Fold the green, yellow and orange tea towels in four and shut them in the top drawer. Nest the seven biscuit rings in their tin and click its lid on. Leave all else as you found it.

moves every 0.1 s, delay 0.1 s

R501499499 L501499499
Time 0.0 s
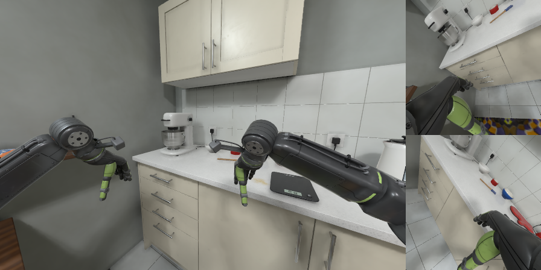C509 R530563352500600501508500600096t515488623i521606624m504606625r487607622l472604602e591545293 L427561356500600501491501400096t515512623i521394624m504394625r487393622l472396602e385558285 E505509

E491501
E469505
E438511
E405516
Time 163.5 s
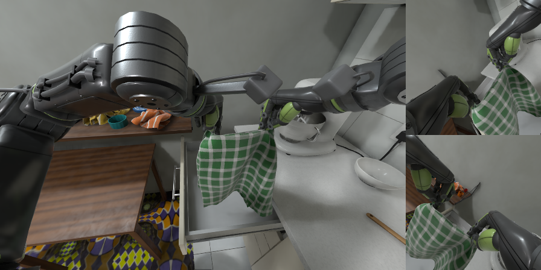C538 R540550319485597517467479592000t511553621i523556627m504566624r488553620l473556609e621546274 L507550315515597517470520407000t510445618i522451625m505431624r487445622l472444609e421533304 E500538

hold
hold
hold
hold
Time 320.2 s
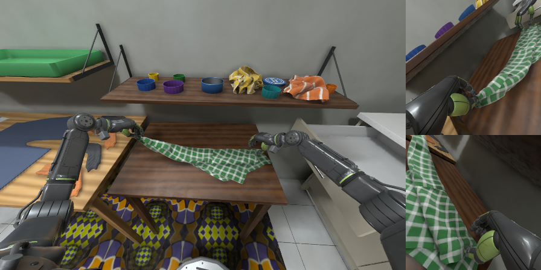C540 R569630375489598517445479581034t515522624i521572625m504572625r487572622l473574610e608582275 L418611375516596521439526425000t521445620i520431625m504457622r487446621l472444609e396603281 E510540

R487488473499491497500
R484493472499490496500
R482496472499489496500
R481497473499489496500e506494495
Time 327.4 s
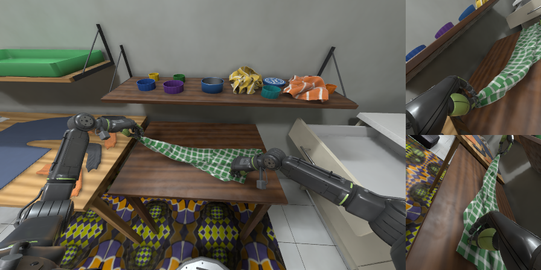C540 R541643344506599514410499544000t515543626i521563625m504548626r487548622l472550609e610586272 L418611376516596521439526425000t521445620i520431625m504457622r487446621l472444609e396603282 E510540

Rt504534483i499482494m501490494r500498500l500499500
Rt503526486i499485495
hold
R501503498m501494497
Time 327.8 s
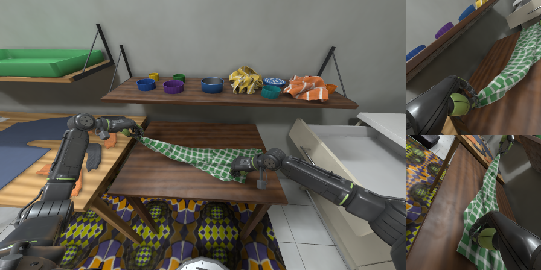C540 R541643344506599514410499544000t516554622i521560625m504544624r487547622l473550609e610586272 L419611376516596521439527425000t521445620i520431625m504457622r487446621l472444609e396602282 E510540

Ri499484494
hold
R501504498
hold
R501503498
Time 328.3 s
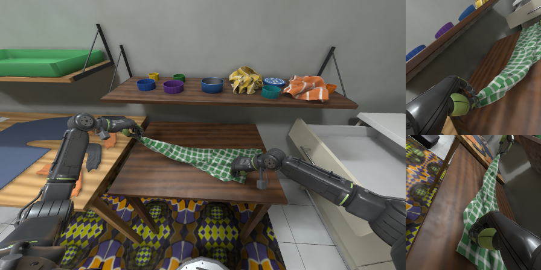C540 R541643344506599514410499544000t518553622i522561625m506541622r487547622l473550609e610586272 L418611376516596521439526425000t521445620i520431625m504457622r487446621l472444609e396603282 E510540

hold
hold
hold
hold
hold
hold
hold
R501504498
hold
R501503498
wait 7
R502501497
R502497497499500500500
R503493496499500501500
R504488496
R504485496499500502500
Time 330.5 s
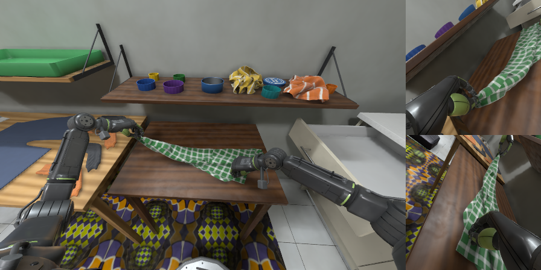C540 R542642343506599513410499544000t518553622i522561625m506541622r487547622l473550609e611585271 L419611376516596521439526425000t521445620i520431625m504457622r487446621l472444609e396602281 E510540

R503484496
R504485497499500502500
R503485496499500502500t501518488i499486495m499502499r500504500l500503500
R504484496499500502500t499510493i499490497m498504501
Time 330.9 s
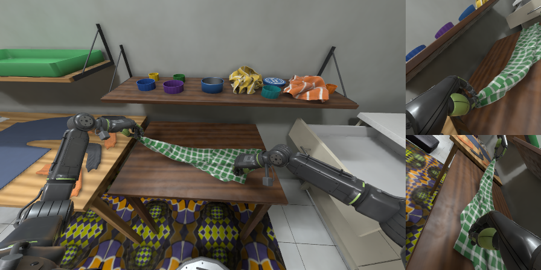C540 R543636341503599512410498544000t518553622i522561625m506541622r487547622l473550609e613583270 L418611376516596521439526425000t521445620i520431625m504457622r487446621l472444609e396603282 E510540

R504484496499500502500t498501497i499495499m498505502
R504486497t498492501i499500500m498507504
R502488496499499501500
R502490497m499506503
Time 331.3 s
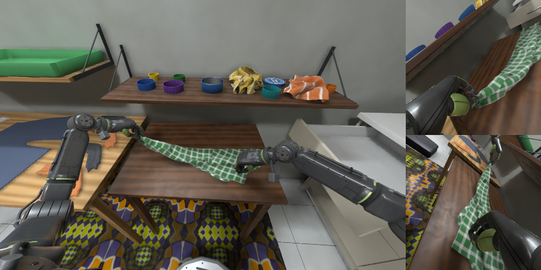C540 R544630340501599511410496544000t516552621i521561625m504544622r487551622l473552609e615581269 L418611376516596521439526425000t521445620i520431625m504457622r487446621l472444609e396603281 E510540

R502492498499500501500
R502495499i500499500m500502501
hold
R501499499
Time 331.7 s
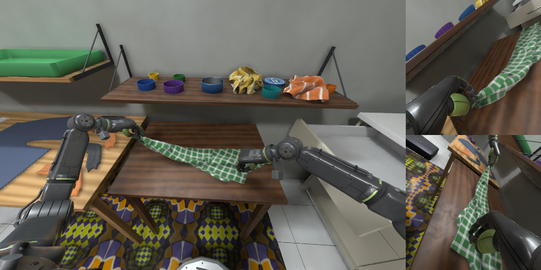C540 R545627339500600509410496543000t516548621i521561625m503548624r487551622l472553609e615579268 L418611376516596521439526425000t521445620i520431625m504457622r487446621l472444609e396603282 E510540

hold
Rt498498501l500501500
R499500500t498490503i500503500m499508501r500507501l499507501
R498502503499500500500t498477503i500511500m499520502r500517501l498516501
R497504505497501500500t498472502i500516500m499525501r500520500l498522500
R496505506496501500500t500477500i500513500m501515499r500520499l500515500
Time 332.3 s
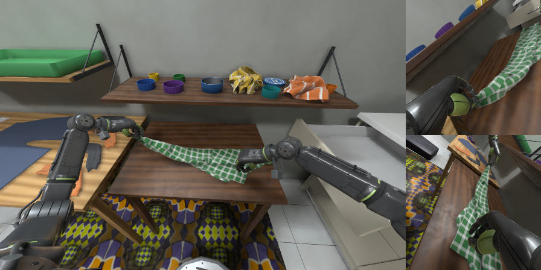C540 R544628340500600509410496543007t514538624i521565625m503557626r487558623l471560610e615580269 L418611376516596521439526425000t521445620i520431625m504457622r487446621l472444609e396603282 E510540

R496506508496500500500t500487500m501511499r500511499l501509499
R496507508497500500500m501506500r500506499l502506499
R496508506497501500500
R497509504498501500500t501500500
